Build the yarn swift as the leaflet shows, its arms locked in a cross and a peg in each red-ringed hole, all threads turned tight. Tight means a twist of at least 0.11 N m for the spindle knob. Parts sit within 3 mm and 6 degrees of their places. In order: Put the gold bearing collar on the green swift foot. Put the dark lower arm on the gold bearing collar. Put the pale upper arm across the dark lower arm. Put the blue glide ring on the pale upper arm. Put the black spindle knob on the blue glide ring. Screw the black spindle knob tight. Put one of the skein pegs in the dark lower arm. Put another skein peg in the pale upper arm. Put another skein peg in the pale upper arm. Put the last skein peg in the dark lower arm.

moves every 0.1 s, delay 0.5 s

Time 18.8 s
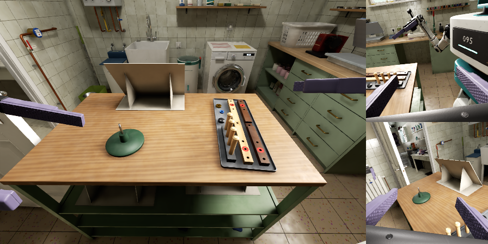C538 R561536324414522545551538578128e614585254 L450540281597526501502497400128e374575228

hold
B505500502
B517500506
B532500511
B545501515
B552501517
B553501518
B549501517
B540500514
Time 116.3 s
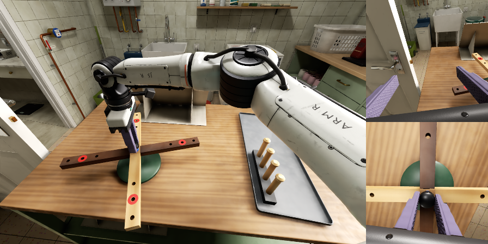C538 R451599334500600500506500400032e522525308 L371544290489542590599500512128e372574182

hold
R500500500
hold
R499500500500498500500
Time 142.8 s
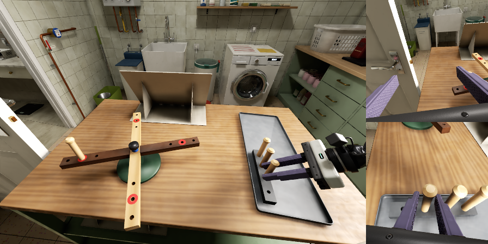C538 R564612317433570525535500594034e626564227 L371544290489542590599500512128e372573183

R500487500
R499475501
R494472503e502497506
R486473506e502498513
R474475512
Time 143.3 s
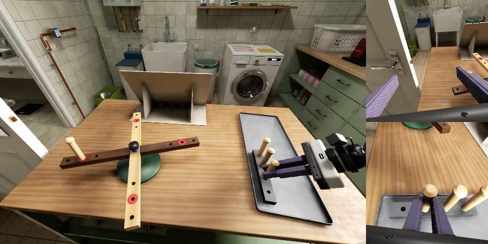C538 R564612317433569525535500594016e626564227 L371544290489542590599500512128e372573183

R462478517500501500500
R456479520
R455479521
R454479521501501501500
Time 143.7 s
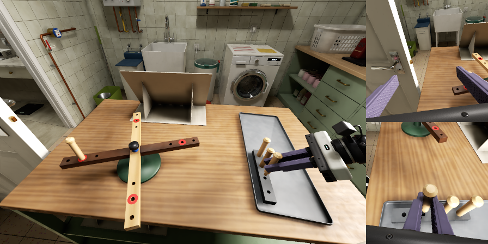C538 R562602318433570525535500594016e627562228 L371544290489542590599500512128e372574183

R455480522
R454483522
R452486523500501501500
R451491523
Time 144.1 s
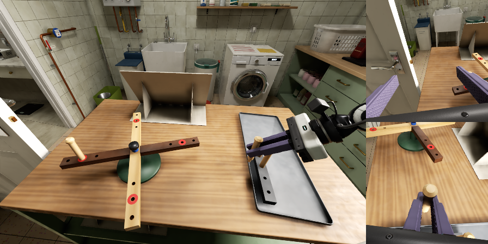C538 R546592325433570525535500594016e629555242 L371544290489542590599500512128e372574183

R451495523501502500500
R451498524
R451498524501501501500
R451499524
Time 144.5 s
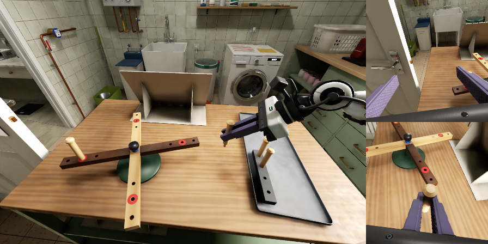C538 R525584335433570526536500593016e627540264 L371544290489542590599500512128e372574183

R452500524e455481534
R451500524501502500500e453485531
R451499525e452490527
R451500525
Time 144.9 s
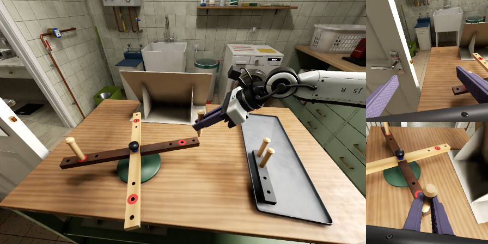C538 R506582344434570527537500593016e614526286 L371544290489542590599500512128e372574183

R452500525501501501500
R452500524
R451499525
R451499525501502500500
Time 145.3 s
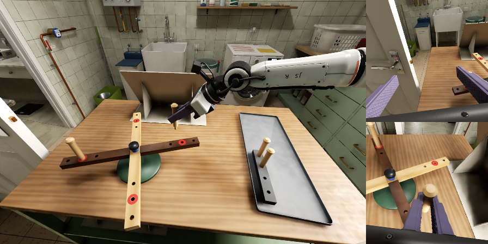C538 R481582355434570527538500592016e594519302 L371544290489542590599500512128e372574183

R452500525
R452500525
R456502523501501501500
R470510516
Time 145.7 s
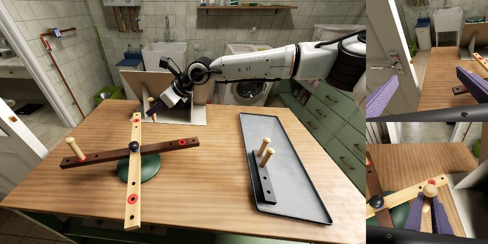C538 R460582365434570527539500592016e572519311 L371544290489542590599500512128e372573183

R486518509
R497514505
hold
hold
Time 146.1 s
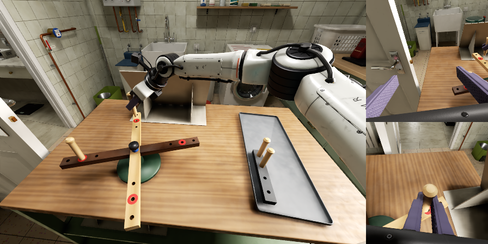C538 R438582375434570528540501592016e548525315 L371544290489542590599500512128e372573183

hold
R510503500
R519506500
R517507500
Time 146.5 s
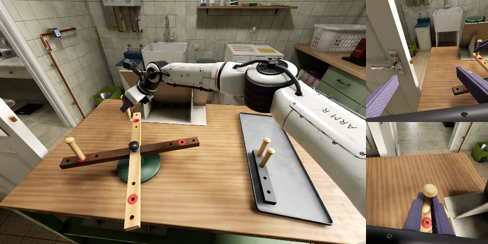C538 R432588378434569529541500591016e537532314 L371544290489542590599500512128e372573182

R509509499
R503510499
R501510500
R500510500
R500509500
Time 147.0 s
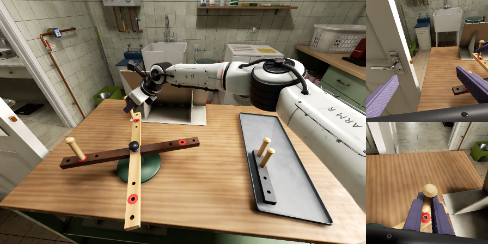C538 R436589378434569530541499591016e542531315 L371544290489542590599500512128e372574183

R500505500
hold
hold
R500500500500500500518
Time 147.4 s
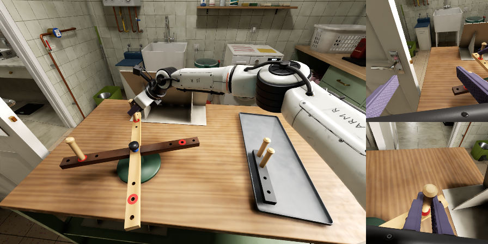C538 R439593378434569529541500591016e544533316 L371544290489542590599500512128e372574183

hold
hold
hold
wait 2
R505497498
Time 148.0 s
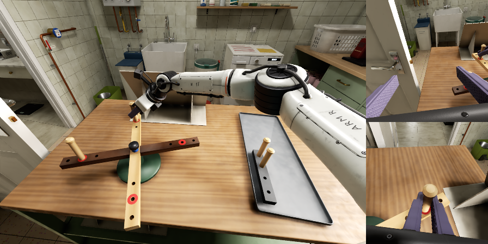C538 R439595378434569529541500591016e544534316 L371544290489542590599500512128e372574183

R514491494
R521487491e525480500
R524487489
R526489489
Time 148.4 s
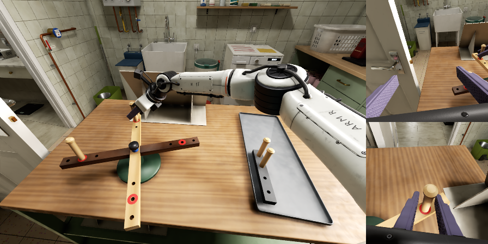C538 R439595378434569529541500591034e544534316 L371544290489542590599500512128e372574183

R528492488
R533495486499501500500
R541498484
R547500482500501499496
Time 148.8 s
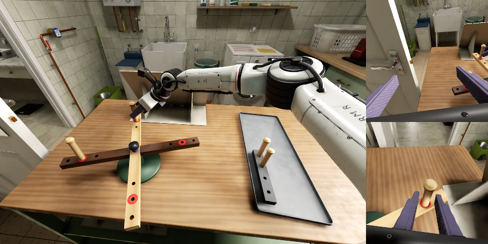C538 R444592376434569530541500591034e550530316 L371544290489542590599500512128e372574183

R548500481
R548500480499501499500
R548501480
R549501481499501500500
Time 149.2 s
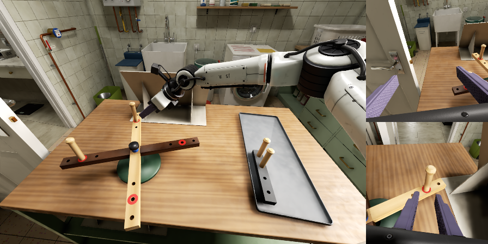C538 R457588370434569530542500591034e565523314 L371544290489542590599500512128e372574182

R549501481
R549501481499501499500
R548501481
R548501481500501499500
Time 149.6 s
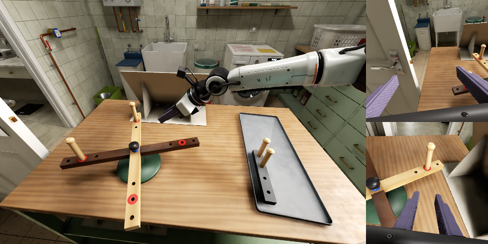C538 R478588362435569532543499590034e585519307 L371544290489542590599500512128e372574182

R549501481
R549501481499501499500
R549501481
R549501482499501499500
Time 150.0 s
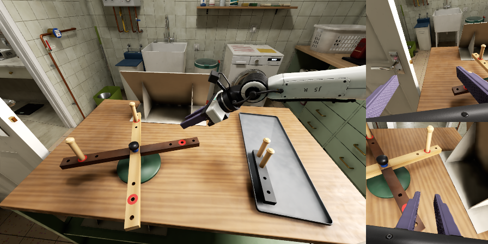C538 R499588353436569532545500589030e605523294 L371544290489542590599500512128e372574182

R550501481
R550501481500501500500
R550501481e505532452
R550501481499501499500e500529458
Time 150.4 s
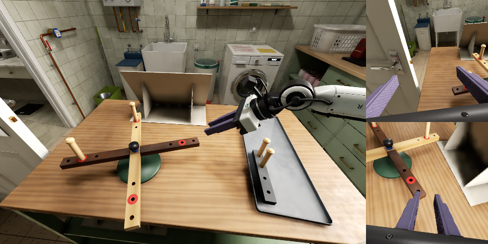C538 R518588346437570534546500589030e622534275 L371544290489542590599500512128e372574183

R549501482e497525462
R550501481499501499500
R551501481
R549504481499501499500
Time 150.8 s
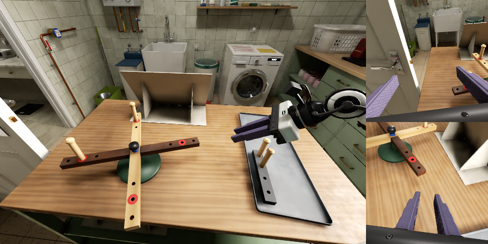C538 R542588336437569535549500587030e629547253 L371544290489542590599500512128e372574183

R546509483e493512475
R534519488499501499500e493511482
R512530498e496507490
R495533505e499503499
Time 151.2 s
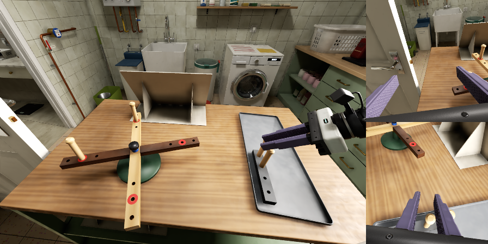C538 R563588328438570536550500586030e628559234 L371544290489542590599500512128e372574183

R487525509
R488514508
R493506504
hold
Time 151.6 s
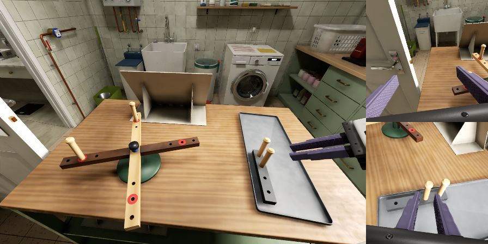C538 R581592320439570537552500586030e625564223 L371544290489542590599500512128e372574183

hold
R501499500
R496503503
R488510507
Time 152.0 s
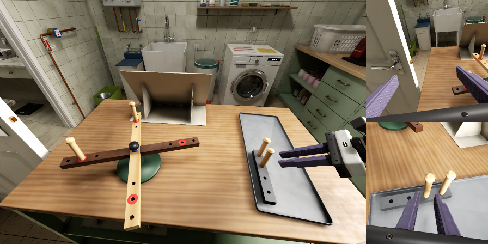C538 R578603323439571536552500586030e625565224 L371544290489542590599500512128e372574182

R483514510
R482515511
R484513510e502500511
R488510508
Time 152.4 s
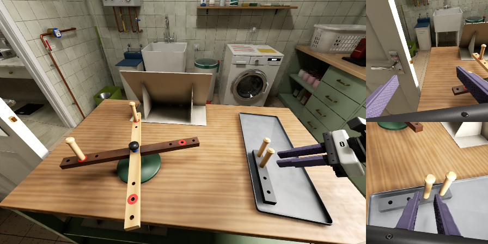C538 R577604324440571537552500586030e626564225 L371544290489542590599500512128e372574183

R493506505
hold
hold
R500500499500501500470
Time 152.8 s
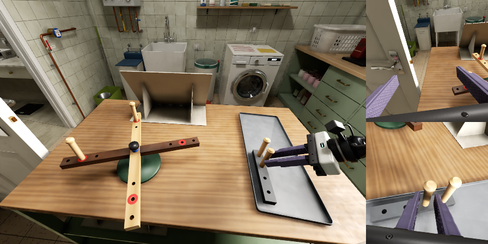C538 R570610328440571536552500586030e627563229 L371544290489542590599500512128e372574183

hold
R500500500
hold
hold
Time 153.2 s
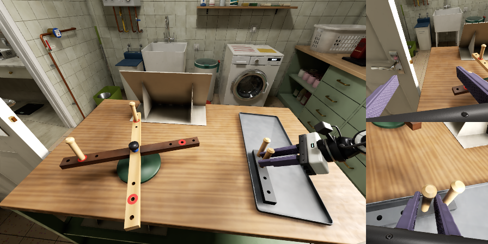C538 R567612330440571536552500586030e627563233 L371544290489542590599500512128e372574183

hold
hold
hold
R500487500
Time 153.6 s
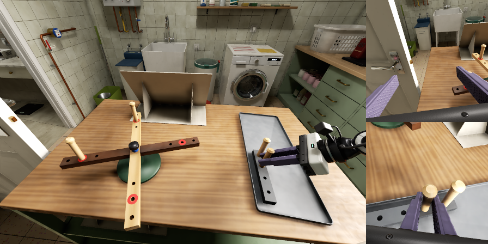C538 R567612330440571537552500585022e627563232 L371544290489542590599500512128e372574183

R499475500
R494472498501498500500e501497503
R487473495501497500500e500499505
R473474490500494500500e502496509
R461475485500490500500e503492516
R455475483500489501500e503490520
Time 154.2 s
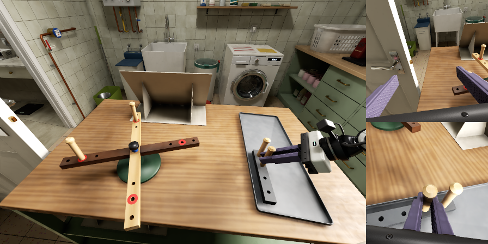C538 R567608330440571537553500585016e627562232 L371544290489542590599500512128e372574182

R453475482499489501500e503487525
R452477481500488500500e502483530
R452480481500487500500e502479532
R451485481500488501500e498475536
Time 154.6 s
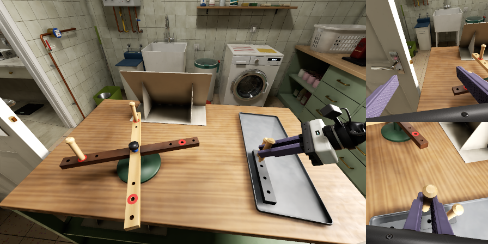C538 R558596326438571533546499589016e628561235 L371544290489542590599500512128e372574183

R449490481500490501500
R449495480500490501500
R449498480500489501500
R448500480500489501500
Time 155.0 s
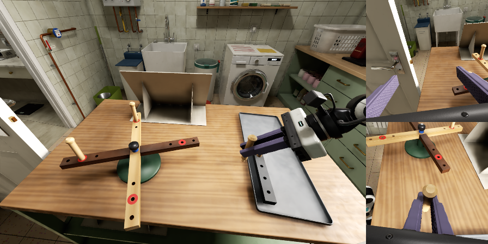C538 R537586318433571521530499595016e629555246 L371544290489542590599500512128e372574183

R448500480500489501500
R448499481500489501500
R448499482500490501500
R448500481500489501500e451473543
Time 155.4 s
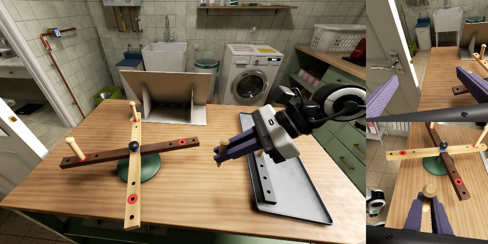C538 R515582310431572510514500599016e627541263 L371544290489542590599500512128e372573183

R448500481500489502500e448477538
R448499481501489502500
R449499482501489501500
R450500482500489501500
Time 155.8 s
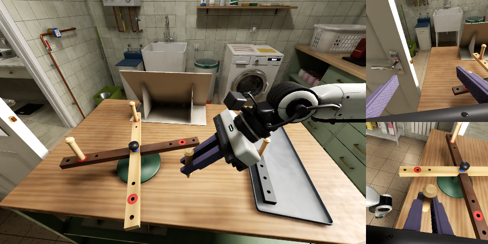C538 R492582301430572497497500600016e614525285 L371544290489542590599500512128e372573183

R453502483500490501500
R468510490500494501500
R485517496500498501500
R496512500
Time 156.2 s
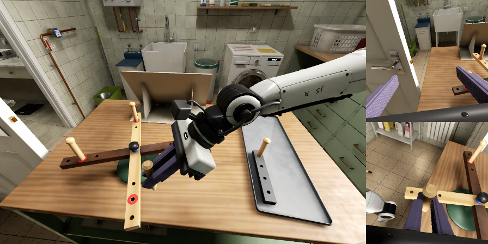C538 R469583292431571486480500598016e591515302 L371544290489542590599500512128e372574182

hold
R500501501
Re499497499
R500500501
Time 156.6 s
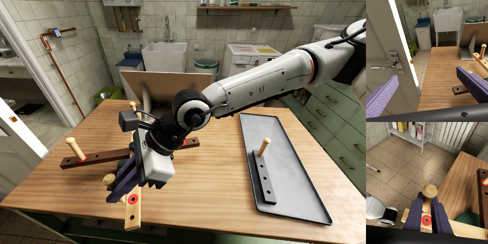C538 R453586286434571477468501595016e570516311 L372544290489542590599500512128e372574183

hold
R501500501
R507502506
R514505511
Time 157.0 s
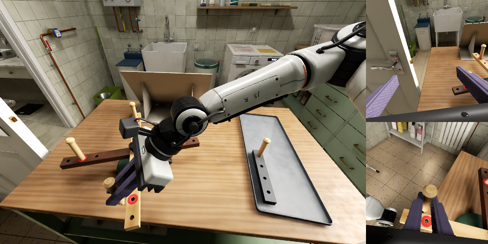C538 R452588286433571477468500595016e568517312 L371544290489542590599500512128e372574183

R512508509
R507509505
R502510502
R501510501
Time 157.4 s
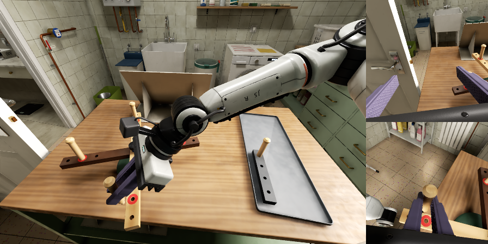C538 R453588286433571477468500595016e568516312 L371544290489542590599500512128e372574183

R500510500
R500509500
hold
hold
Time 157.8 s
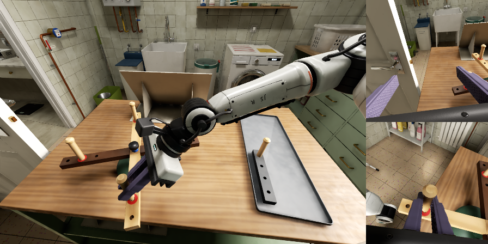C538 R457591290433571477468500595016e573520311 L371544290489542590599500512128e372574183

R500500500
hold
hold
hold
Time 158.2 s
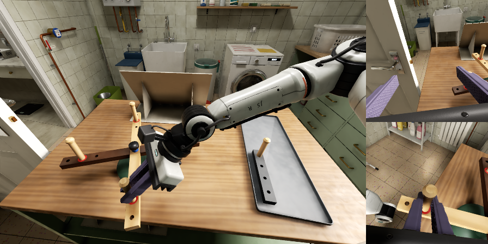C538 R457595290433571477468500595016e573522312 L371544290489542590599500512128e372574183

R500500500500499500518
hold
hold
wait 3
R505497502
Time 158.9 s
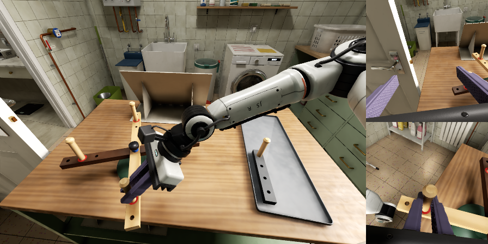C538 R457595290433571477467500594016e573522312 L371544290489542590599500512128e372574183

R515491505
R522487507
R525486508
R527486509500502500500
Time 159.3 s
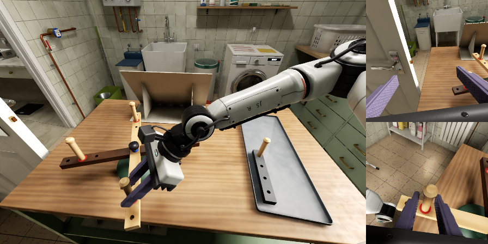C538 R457595290433571477467500594034e573523312 L371544290489542590599500512128e372574183

R529488509500505500500e533498483
R535489511500508500503e540497476
R543489514500512500500
R548489516500514500500
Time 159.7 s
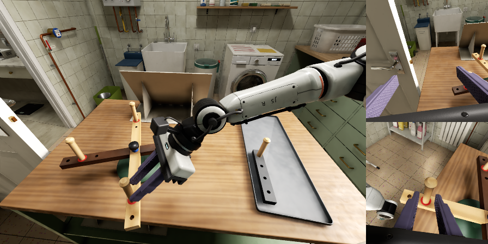C538 R464591292433571477467500595034e580523310 L371544290489542590599500512128e372574183

R550490516499514499500
R550491516499514499500
R550493516500515500500
R551496516500515500500
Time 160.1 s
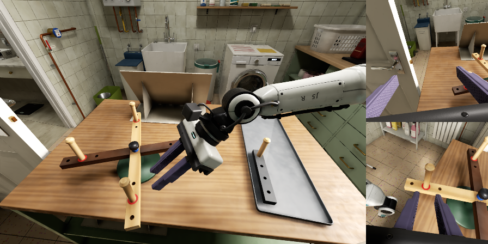C538 R479586297431571484477499597034e596523302 L372544290489542590599500512128e372573183

R552498517500514499500
R553500518500514499500
R553501517499514499500e511530451
R553501517499514499500e505529457
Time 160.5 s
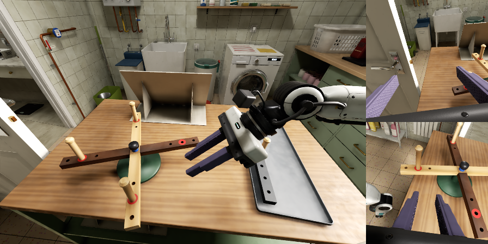C538 R501581304429570499499500600037e617530282 L371544290489542590599500512128e372573183

R552502518500514499500e502525460
R553506517500515499500e498521463
R553510517500515499500e497516465
R552515517499515499500e496513470
